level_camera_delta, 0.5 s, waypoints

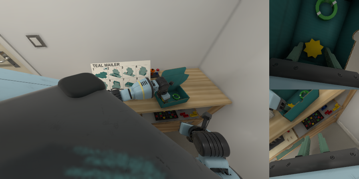R 279 497 180, 19 79 58, 95 -1 -31, 24. L 235 592 419, 32 94 10, 34 -1 -94, 64. Base. Head 40 49. Camera 610, 0 75 66, 100 0 0

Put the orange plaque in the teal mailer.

R500500500 L480409488500500500500 B500500500
